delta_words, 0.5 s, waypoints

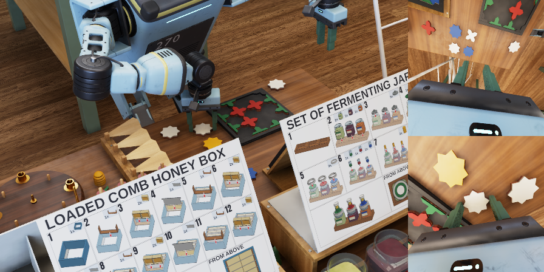R -70 1114 1473, -1 100 1, -100 -1 -3, 59. L 294 892 1546, 1 100 0, -50 0 87, 34. Base. Camera 1132, -4 62 79, 100 6 0

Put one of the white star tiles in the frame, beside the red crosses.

R right 21 up 33 away 6 cw 4 close 3 L right 0
